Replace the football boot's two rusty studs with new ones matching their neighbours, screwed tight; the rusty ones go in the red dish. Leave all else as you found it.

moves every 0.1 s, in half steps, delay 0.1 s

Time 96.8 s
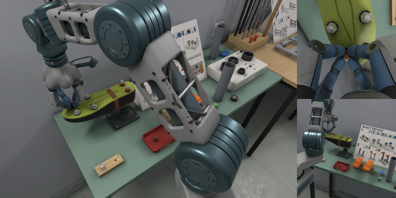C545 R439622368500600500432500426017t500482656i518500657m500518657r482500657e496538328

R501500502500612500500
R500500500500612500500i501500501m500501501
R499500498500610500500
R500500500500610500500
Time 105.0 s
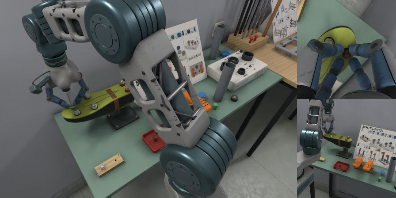C545 R439622368500600500487500599021t500480658i520500657m500520657r480500657e493535325

R500500500500614500500
R500500500500614500500
R500500500500614500500
R500500500500614500500e498498497
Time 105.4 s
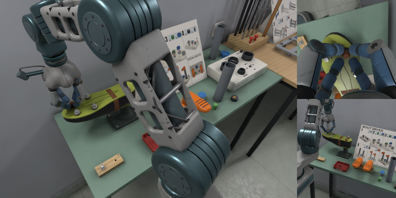C545 R439622368500600500557500582021t500480658i520500657m500520657r480500657e491533324

R500500500500614500500
R502500499500614500500
R499500498500614500500
R500500500502614499500
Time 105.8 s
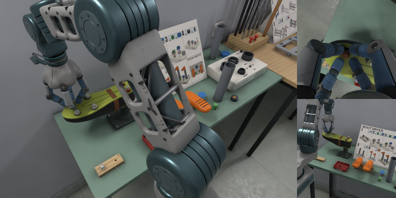C545 R439622368500600500599500513021t500480658i520500657m500520657r480500657e490533323

R501500502502588499500
R500500500500544500500
hold
hold
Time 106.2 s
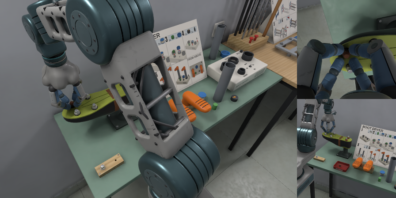C545 R439622368500600500593500463021t500480658i520500657m500520657r480500657e488533322

hold
R500498500500496500500t500505500i495500500m500495500r504500500
R500498500500492500500
R501500502500486500500t500505500m500495500r504500500
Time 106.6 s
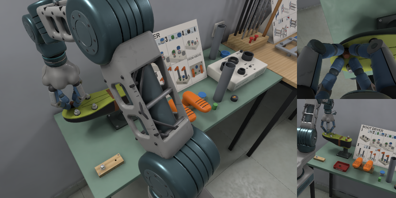C545 R439622368500600500594500465014t500484658i517500657m500517657r483500657e488533322

R501500502500474500500t500505500i495500500m500495500r504500500
R500500500500440500500t500505500i495500500m500495500r504500500
R500500500500406500500t500500499i495500500m500499500r505500500
R502500499500388500500t500504498i497500498m500495497r504500498
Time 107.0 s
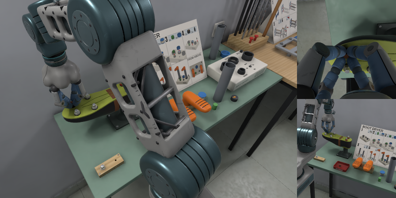C545 R439622368500600500600500496008t500487659i513500658m500514658r485500658e489533322

R502502499500386500500t500506497i493500496m500491495r507500496
R500502500500386500500t500506497i493500495
R500502500500386500500m500493496e512506513
R502500499500386500500r505500497
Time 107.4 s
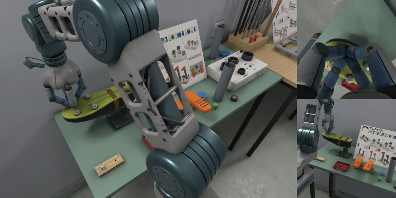C545 R439622368500600500570500571006t500487657i513500657m500513657r487500657e491533324

R502500499500386500500
R500500500499386498500
R500500500499386498500
R501500502500386500500
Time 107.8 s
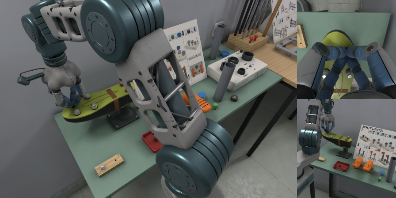C545 R439622368500600500494500600007t500487657i513500657m500513657r487500657e493534325

R502500499500386500500t500506498i492500496m500492496r507500497
R501500502500386500500
R501500502499386498500
R500500500499386498500t500506497m500491496r507500496
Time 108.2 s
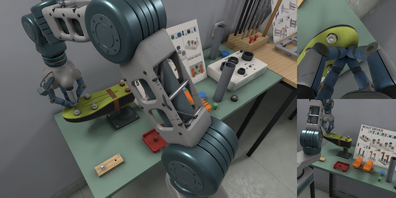C545 R439622368500600500416500554006t500488658i513500657m500513657r487500657e494535326

R500502500500386500500
R500502500500386500500i491500495m500490494r508500495e512512506
R500500500500386500500t500507496i490500495m500489494r509500495
R500502500500386500500
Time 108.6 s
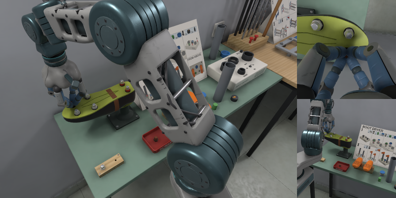C545 R439622368500600500401500484006t500488657i512500657m500513657r487500656e496537328

R500502500500386500500t500508496i488500494m500487494r510500495
R500500500500386500500t500509496i487500493m500486493r512500494
R500500500500386500500
R500502500500386500500t500509495m500485492
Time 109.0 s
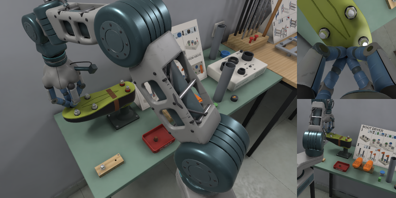C545 R439622368500600500454500411005t500488657i512500656m500512657r487500656e496538328

R500502500500386500500
R500502500500386500500
R500502500500392500500
R500502500500432500500
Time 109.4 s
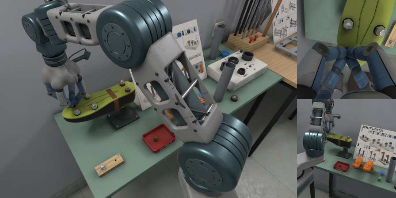C545 R439622368500600500525500403005t500488657i512500656m500512657r487500656e497539329

R500502500500474500500
hold
hold
R500500500500504500500t500507497i490500495m500489494r509500495
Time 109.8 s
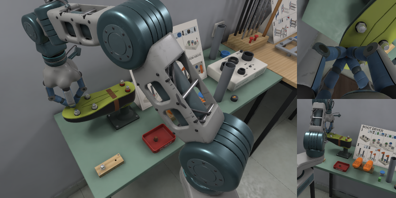C545 R439622368500600500545500411005t500488657i512500656m500512657r487500656e497540329

R500500500500510500500t500502499i497500498m500496498r503500498
R500500500500516500500t500499500i501500500m500501500r499500500
R500500500500528500500t500497500i503500500m500503500r497500500
R500502500500560500500t500495500i505500500m500505500r495500500
